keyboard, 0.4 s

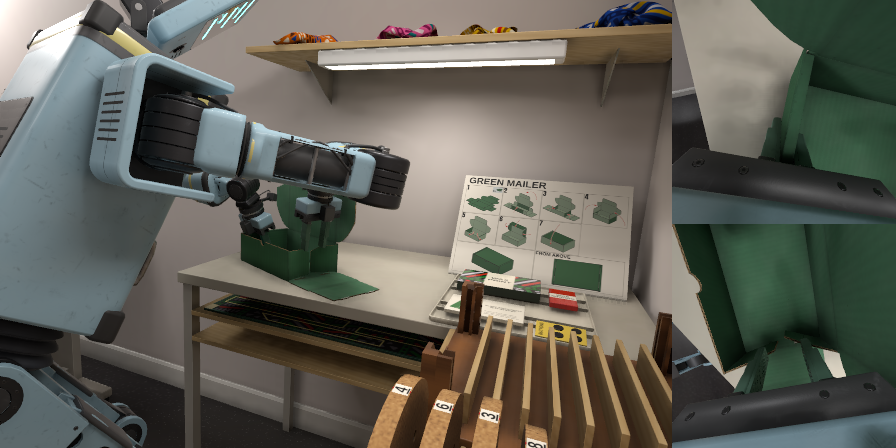R -45 251 1107, -10 98 16, 75 -3 66, 46. L -187 313 1277, 30 92 27, 64 2 -77, 10. Base. Camera 335, 1 17 98, 100 -5 0

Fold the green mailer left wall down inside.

R> d1 r5 s3 e1 z18 L> d2 r8 k1 x2
